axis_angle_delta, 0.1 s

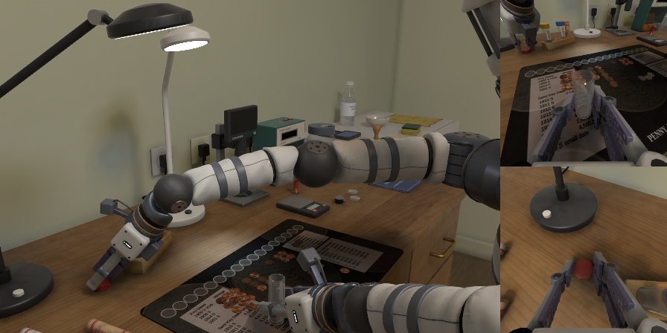R 746 -298 28, 61 -25 -76, -38 -93 0, 32. L 451 -121 35, 27 -84 -47, -95 -31 0, 28. Camera 641 505 474, -21 -93 -29, -97 22 0

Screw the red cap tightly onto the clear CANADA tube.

right position: 0.0 0.0 0.0; gripper: 2.6
left gripper: 0.0
